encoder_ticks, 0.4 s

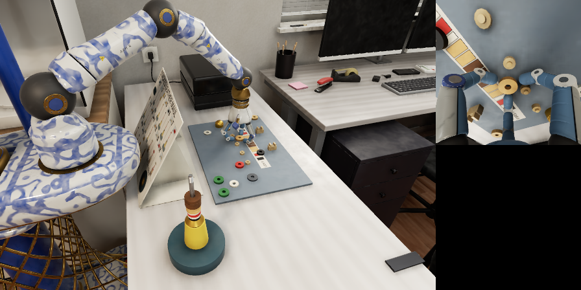R joints -26 62 -14 76 18 44 -114, 597 167 9, 1 0 -100, -50 86 0, 40, tips 0 -28 133, 24 14 132, -25 14 133. Torso joints 577. Base. Camera 284 -670 607, 21 79 -57, 96 -27 -1
1754,2749,1886,2912,2254,2551,747,40,0,-28,133,24,14,132,-25,14,133,577,0,0,2048

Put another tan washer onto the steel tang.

1754,2749,1886,2912,2254,2550,747,27,0,-22,132,18,11,132,-18,10,133,577,0,0,2048
